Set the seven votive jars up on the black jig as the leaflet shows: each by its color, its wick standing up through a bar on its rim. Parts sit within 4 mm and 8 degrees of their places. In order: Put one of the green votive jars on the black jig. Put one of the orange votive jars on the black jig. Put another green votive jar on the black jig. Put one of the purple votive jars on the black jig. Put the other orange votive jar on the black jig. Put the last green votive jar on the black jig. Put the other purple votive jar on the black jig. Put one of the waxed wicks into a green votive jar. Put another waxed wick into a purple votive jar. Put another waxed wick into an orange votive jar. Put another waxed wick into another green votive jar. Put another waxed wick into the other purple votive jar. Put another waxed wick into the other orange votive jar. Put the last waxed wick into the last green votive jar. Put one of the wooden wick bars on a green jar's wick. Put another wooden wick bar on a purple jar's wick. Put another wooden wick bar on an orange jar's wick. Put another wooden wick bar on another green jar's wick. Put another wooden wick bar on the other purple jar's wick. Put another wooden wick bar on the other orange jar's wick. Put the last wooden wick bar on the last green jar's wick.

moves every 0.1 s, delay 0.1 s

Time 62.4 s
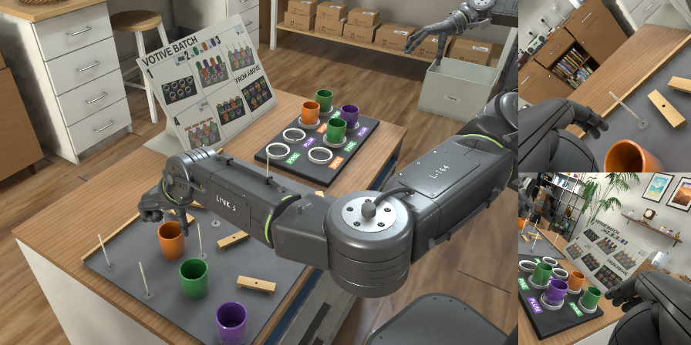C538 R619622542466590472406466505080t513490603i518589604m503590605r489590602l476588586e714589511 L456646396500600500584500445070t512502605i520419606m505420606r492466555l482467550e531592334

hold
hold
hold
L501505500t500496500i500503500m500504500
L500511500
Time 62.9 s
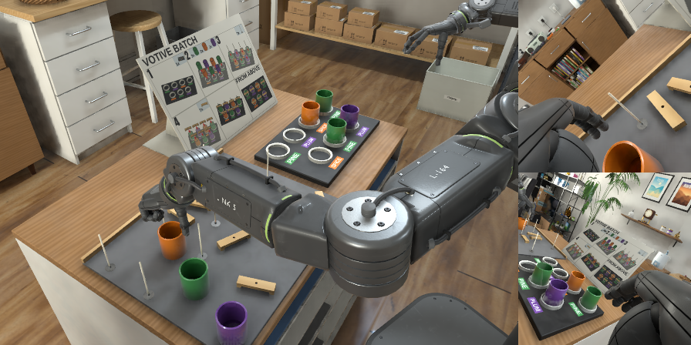C538 R619622542466590472406466505080t513490603i518589604m503590605r489590602l476588586e714589511 L456646396500600500584500445069t512502605i520419606m505420606r492466555l482467550e531591334

L500518500i500503500m500504500
L500520500t500497500i500503500m500505500
L501518500t500497500i500503500m500505500
L501513499t500497500i500503500m500505500
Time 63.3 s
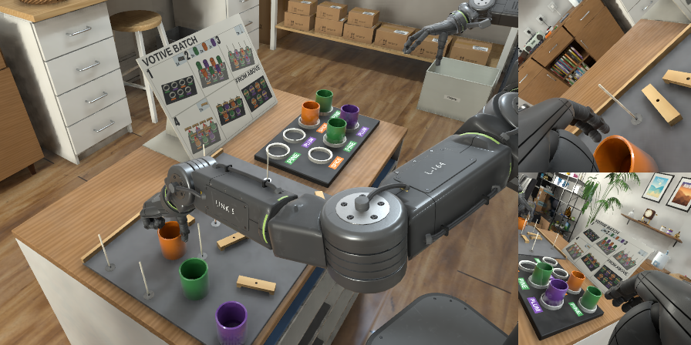C538 R619622542466590472406466505080t513490603i518589604m503590605r489590602l476588586e714589511 L456652397500600500584500445059t512497605i520424606m505426606r492466555l482467550e530591335

Lt500497500i500503500m500505500
Lt500497500i500503500m500505500
L501500500t500497500i500503500m500505500
Lt500497500i500503500m500506500
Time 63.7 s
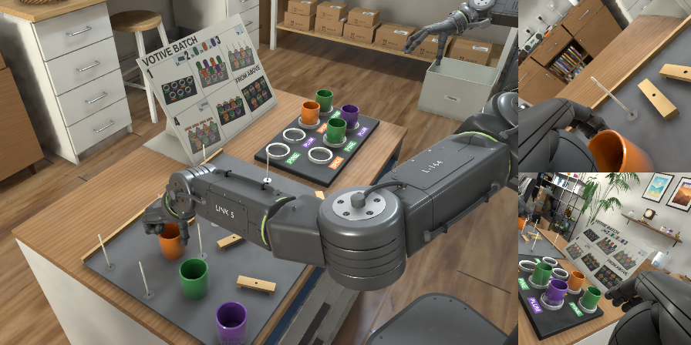C538 R619622542466590472406466505080t513490603i518589604m503590605r489590602l476588586e715589511 L456654396500600500584500445051t512494605i520428606m505432606r492466555l482467550e530591336

Lt500501500i500504500m500501500
Li500504500
Li500504500
Lt500501500i500505500
Li500505500
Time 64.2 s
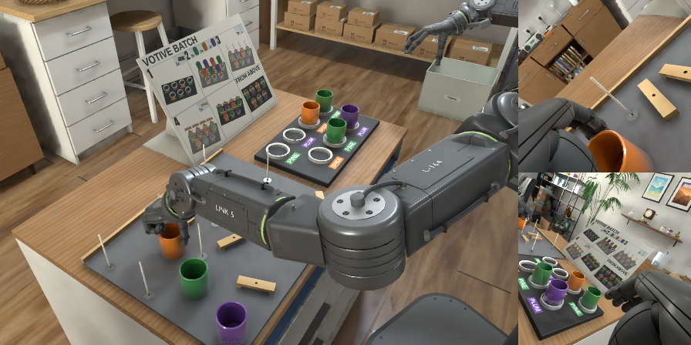C538 R619622542466590472406466505080t513490603i518589604m503590605r489590602l476588586e714589511 L456655397500600500584500445049t512495605i520433606m505433606r492466555l482467550e530591336

Lt500498500i500501499m500502499
L501497499t501491500i500503499m500505499r500500499l500500499
L501494499t501485499i500505499m500507498r500500497l500500498
L501486499t501484499i499507499m500507498l501500498
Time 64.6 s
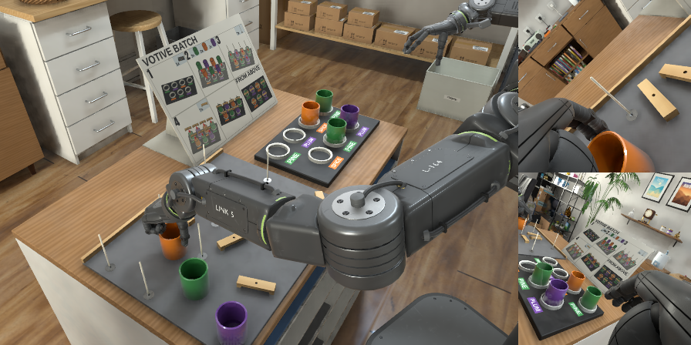C538 R619622542466590472406466505080t513490603i518589604m503590605r489590602l476588586e715589511 L456654397500600500584500445047t512495605i520435605m505435605r492466555l482467550e530591336

L501476500t501484499i499509499m500508498l501500498
L503464502r500500498l501500498
L506453505m500508498r500500498
L513448512r500500498l500500498
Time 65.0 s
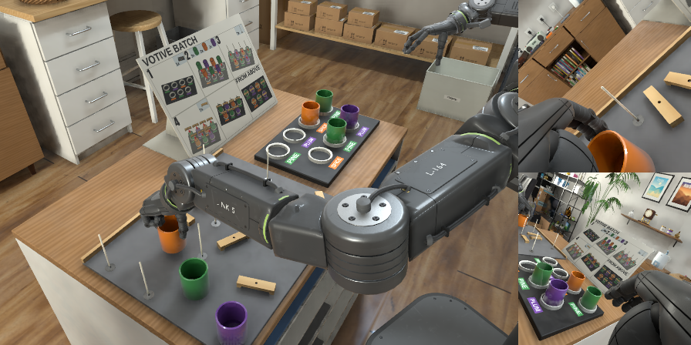C538 R619622542466590472406466505080t513490603i518589604m503590605r489590602l476588586e715589511 L456648397500600500584500445045t513493605i520435605m505436605r492466552l483467547e531591334

L523450521
L533457531r500500498l500500498
L541466539
L547476544
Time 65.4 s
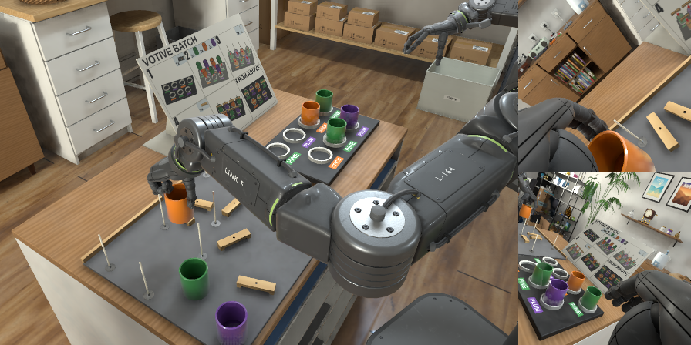C538 R619622542466590472406466505080t513490603i518589604m503590605r489590602l476588586e714589511 L462632403499600500584501445045t513493605i520435605m505436605r492466550l482467545e532591333

L550484547t500484498r500499499l500499499
L551491549500500499500
L552496549
L552499549r499499499l500499499
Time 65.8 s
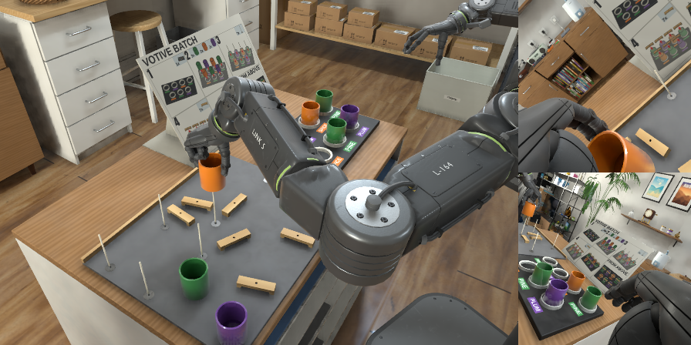C538 R619622542466590472406466505080t513490603i518589604m503590605r489590602l476588586e714589511 L478625418499600500584501446045t512493604i520435605m505436605r492466548l482466544e529588336

L553501549
L553502549
L552503549e479484543
L551504549e479481549
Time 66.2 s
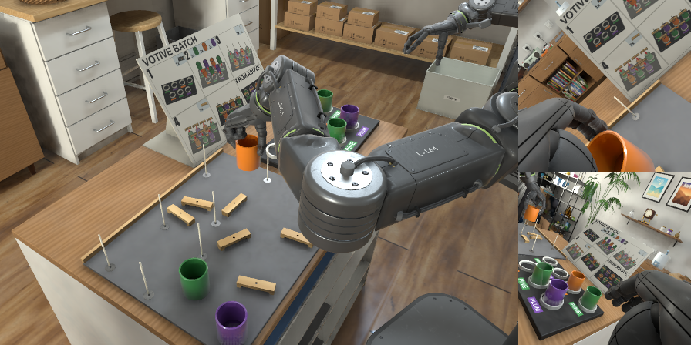C538 R619622542466590472406466505080t513490603i518589604m503590605r489590602l476588586e715589511 L496626434500600500584500446045t512493604i520435605m505436605r491465547l482465543e523584346

L551505548e481480555
L551507548e484478561
L552509548e489473568
L551511547e496466574
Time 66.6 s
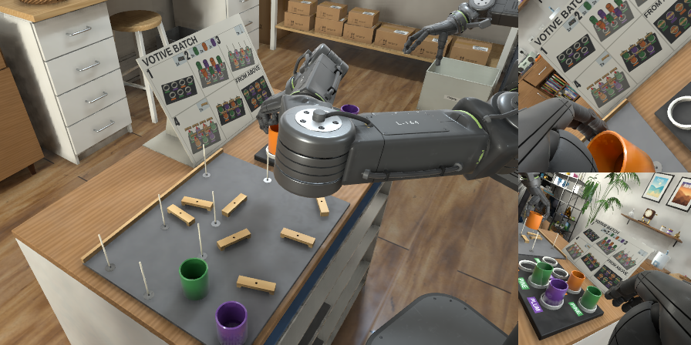C538 R619622542466590472406466505080t513490603i518589604m503590605r489590602l476588586e715589510 L513628451500600500584500446045t512493604i520435605m505436605r491465547l482465543e516578364

L550515546e504462578
L547520543e509469576
L542526539e512486572
L535530532e511501560
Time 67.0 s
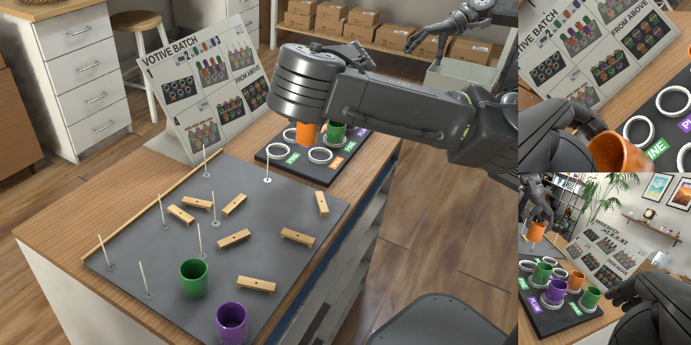C538 R619622542466590472406466505080t513490603i518589604m503590605r489590602l476588586e715589510 L530633467500600500584500446045t512493604i520436605m505436605r491465547l482465543e517566389

L525531522e508510544
L515527512
L507520505
L502512501t502484499r500499499
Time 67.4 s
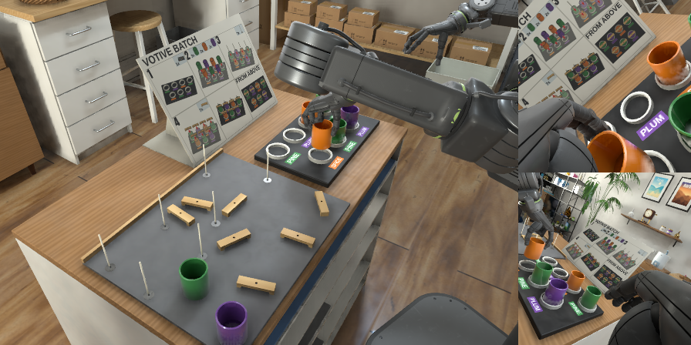C538 R619622542466590472406466505080t513490603i518589604m503590605r489590602l476588586e715589510 L540643476500600499584500446045t512493604i520436605m505436605r491465547l482465543e520567406

hold
hold
hold
hold
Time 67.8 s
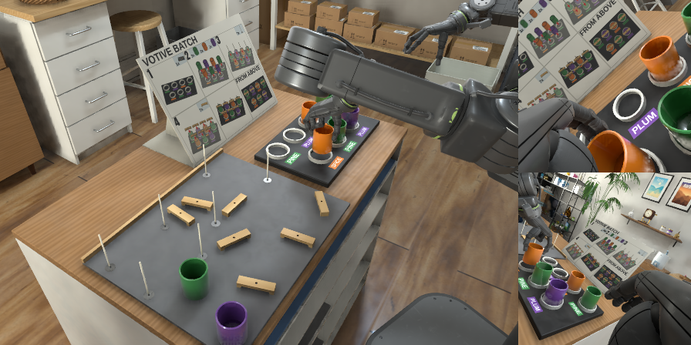C538 R619622542466590472406466505080t513490603i518589604m503590605r489590602l476588586e715589510 L540646477500600500584500446045t513494604i520435605m505436605r491464547l482465543e520569408

hold
hold
L499500498
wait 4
L500503498
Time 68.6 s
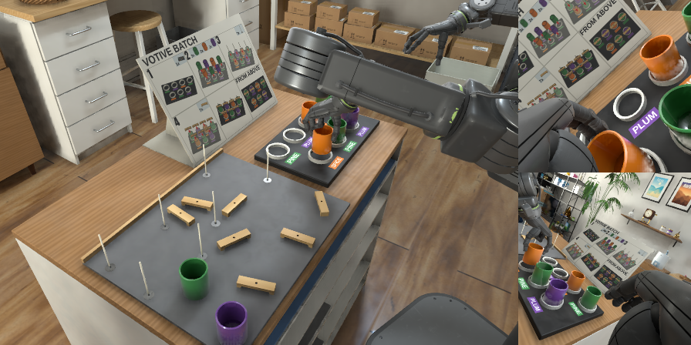C538 R619622542466590472406466505080t513490603i518589604m503590605r489590602l476588586e715589510 L540647477500600500584500446045t513494604i520435605m505436605r491464547l482465543e520570407

L499508498
L499512498
L499513499
L500511499
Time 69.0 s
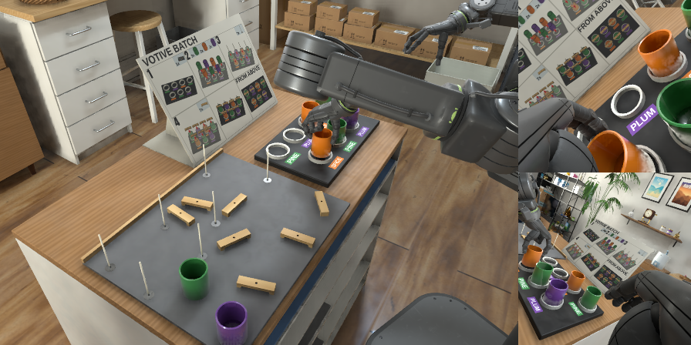C538 R619622542466590472406466505080t513490603i518589604m503590605r489590602l476588586e715589510 L540649476500600500584500446045t513493604i520435605m505436605r491464547l482465543e520571408

L500508499
L500504499
hold
hold
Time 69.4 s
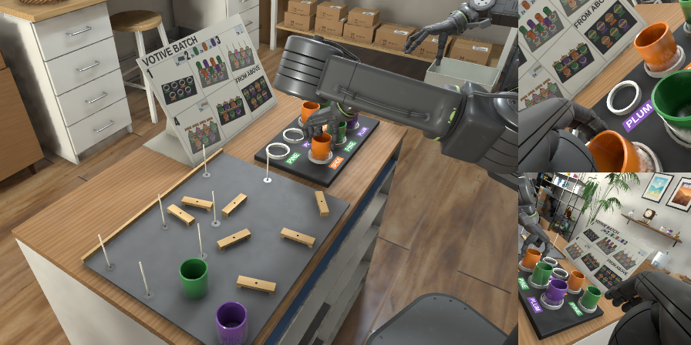C538 R619622542466590472406466505080t513490603i518589604m503590605r489590602l476588586e715589510 L540652476500600500584500446045t513494604i520435605m505436605r491464547l482465543e520573409

hold
L500500499500500501500t500488499i499506499m500506499
L500501499t500496500i500502500m500502500
Lt500501500i500499500m500499500
Lt500501500i500499500m500499500
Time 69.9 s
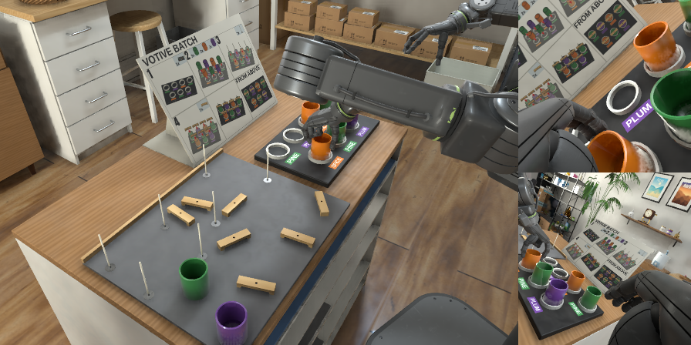C538 R619622542466590472406466505080t513490603i518589604m503590605r489590602l476588586e715589510 L540653476499600500584500446047t512494604i520435605m505435605r491464547l482465543e520573409

Lt500501500i500498500m500498500
L500499499t500502500i500498500m500498500
L500494499t500505500i500493500m500493500r500501501l500500501
L500487499t500510500i500487500m500487500l501502502e501491498
L500477499t500506500m500488500r500501505l500502504e501485495
L499470497t500501500i500493500r500501504l500501503e501482491
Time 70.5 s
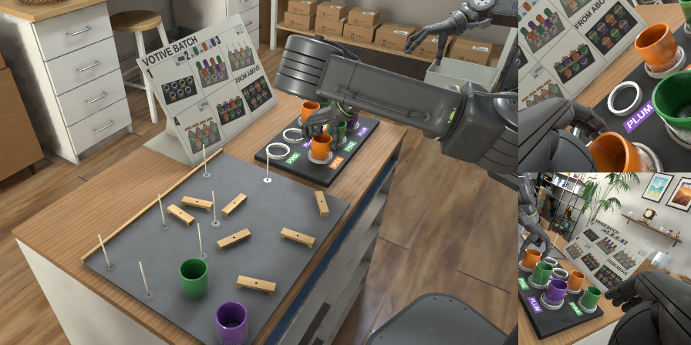C538 R619622542466590471406466505080t513490603i518589604m503590605r489590602l476588586e715589510 L540651476499600500584500446062t512501605i520426606m505427605r491465548l482466544e520573409

L494469490e498485482
L487473480r500500502l501500501e494487469
L476479467l501500501e490493452
L467484455r500500502l500500501e490500438
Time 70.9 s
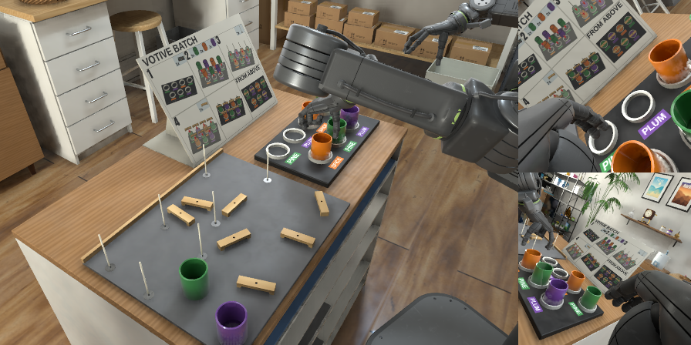C538 R619622542466590471406466505080t513490603i518589604m503590605r489590602l476588586e715589510 L538642474499600500584501446070t513502605i520419606m505420605r492466552l482467547e519567403

L462487448l500500501e492506427
L460490444r500500502l500500501e497512421
L460492443l500500501
L460495443500500500500l500500501
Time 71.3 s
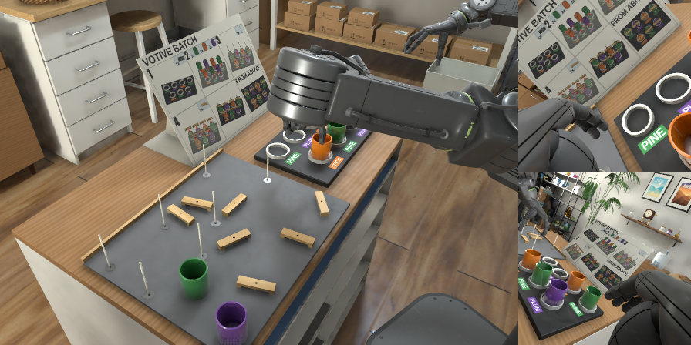C538 R619622542466590471406466505080t513490603i518589604m503590605r489590602l476588586e715589510 L526637458499600500584501446070t512502605i520419606m505420605r492466554l482467548e516568379

L461496443r500500501l501500501e516544419
L461497442e525547424
L461498440
L461498440l500500501
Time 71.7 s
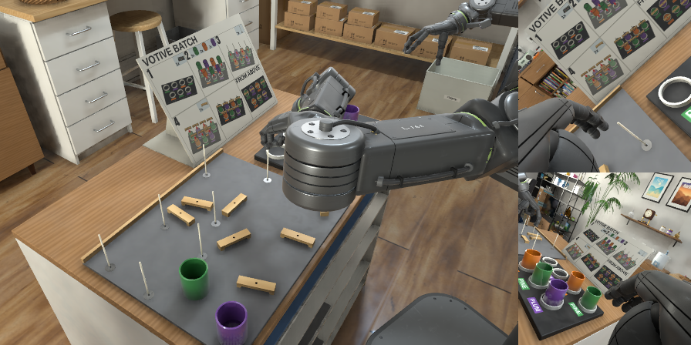C538 R619622542466590471406466505080t513490603i518589604m503590605r489590602l476588586e715589510 L512635440500600501584500445070t512502605i520419606m505420605r492466555l482467549e520581351

L462498440
L462498440
L463499440
L464499440
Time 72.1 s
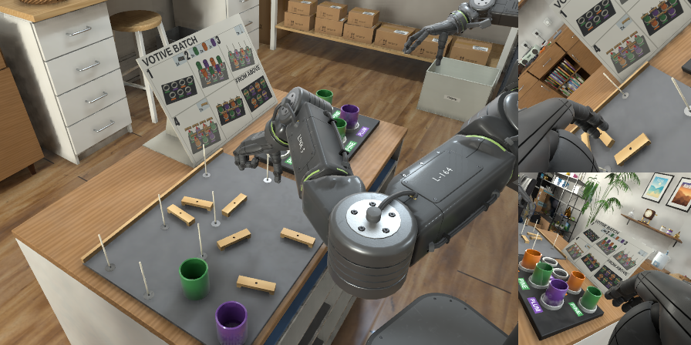C538 R619622542466590472406466505080t513490603i518589604m503590605r489590602l476588586e715589511 L499634420500600501584501445070t512502605i520419606m505420605r492466555l482467550e533593332

L464500440e532517475
L465501440e528516481
L465503440
L466506440
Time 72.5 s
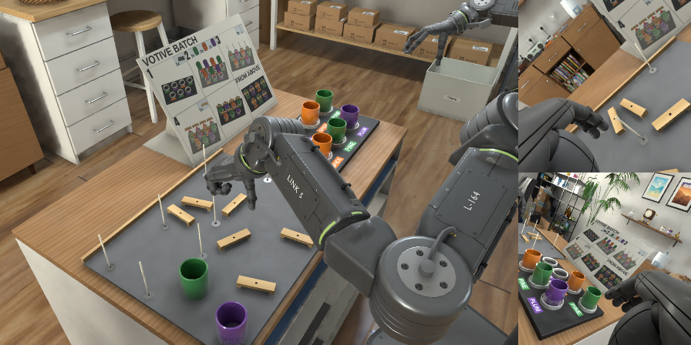C538 R619622542466590472406466505080t513490603i518589604m503590605r489590602l476588586e714589511 L486635400500600501584501445070t512502605i520419606m505420605r492466555l482467550e544600322

L468511442e516507491
L471515447e512507494
L478519459
L485521471
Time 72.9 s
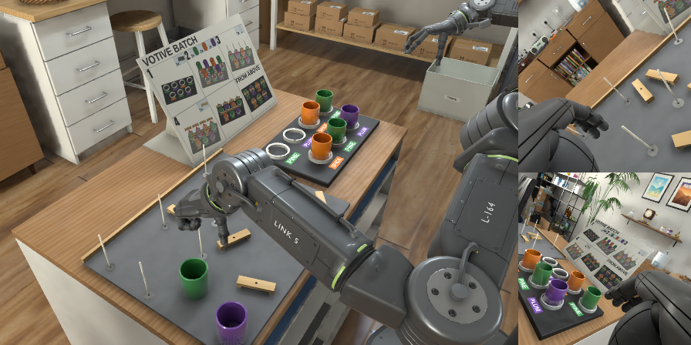C538 R619622542466590472406466505080t513490603i518589604m503590605r489590602l476588586e714589511 L475638380500600501584500445070t512502605i520419606m505420605r492466555l482467550e550602319

L492519483
L496514492
L499508497
hold
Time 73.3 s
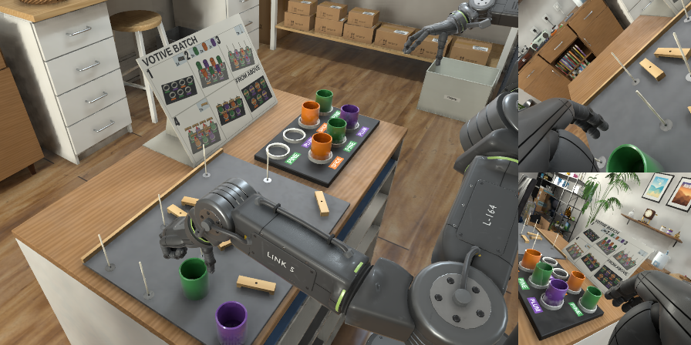C538 R619622542466590472406466505080t513490603i518589604m503590605r489590602l476588586e714589511 L470644373500600500584500445070t512502605i520419606m505420605r492466555l482467550e552603318

hold
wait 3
L502499500
L502499501
hold
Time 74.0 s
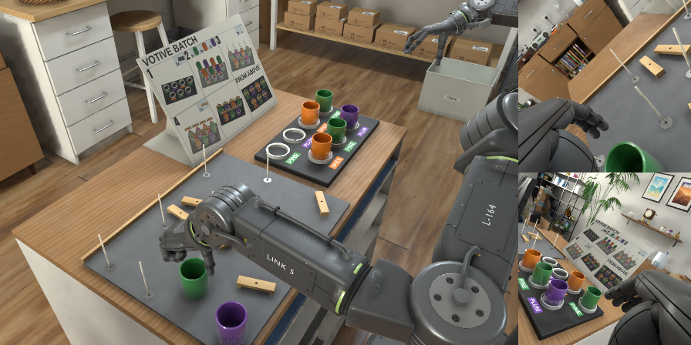C538 R619622542466590472406466505080t513490603i518589604m503590605r489590602l476588586e714589511 L470645373499600500584501446070t512502605i520419606m505420605r492466555l482467550e552603318

hold
hold
L500505499t500498500i500502500m500503500
L500512499t500495500i500504500m500505500
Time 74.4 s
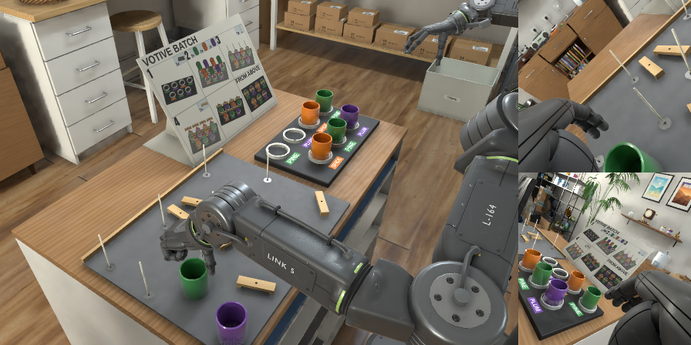C538 R619622542466590472406466505080t513490603i518589604m503590605r489590602l476588586e714589511 L471645373499600500584501446070t512502605i520419606m505420605r492466555l482467550e552603318

L500519499i500504500m500505500
L500522499t500496500i500504500m500505500e499505502
L500519499t500496500i500504500m500505500
L500514499t500496500i500504500m500505500
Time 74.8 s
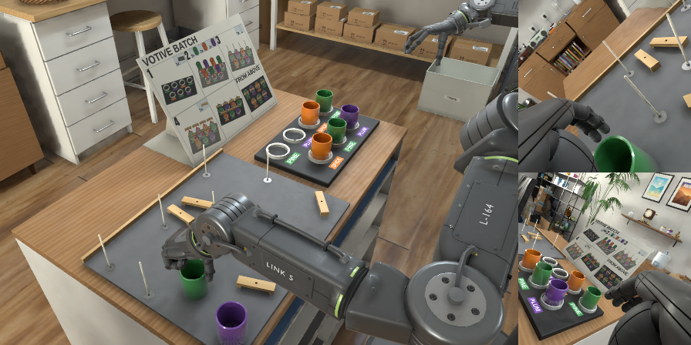C538 R619622542466590472406466505080t513490603i518589604m503590605r489590602l476588586e714589511 L470652373500600500584501445059t513497605i520424606m505426605r492466555l482467550e552604318

Lt500496500i500504500m500505500
L501503500t500496500i500504500m500505500
Lt500501500i500504500m500505500
Li500504500m500505500
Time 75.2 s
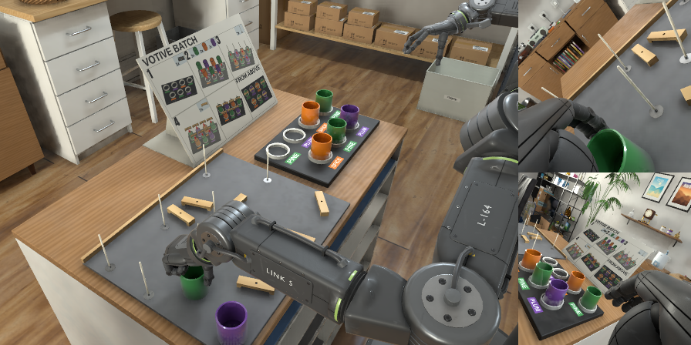C538 R619622542466590472406466505080t513490603i518589604m503590605r489590602l476588586e714589511 L470655373499600500584501446050t513493605i520430606m505432605r492466555l482467550e552605319

Li500505500m501500500
Li500505500m500499500
Li500505500
Lt500497500i500501500m500502500
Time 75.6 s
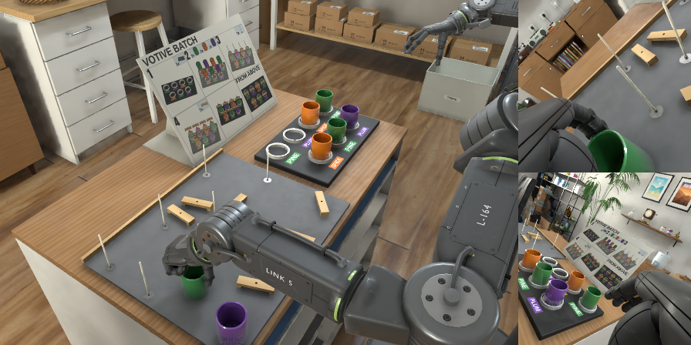C538 R619622542466590472406466505080t513490603i518589604m503590605r489590602l476588586e714589511 L470655373499600500584501446049t512496605i520434606m505433605r492466555l482467550e551605319

Lt501490500i499503499m500505499r500500498l500500498
Lt501484499i499506499m500508498
L501497500t501484499i499507499r500500497l501500498
L501494500t501484499i500509499m500508499l501499498
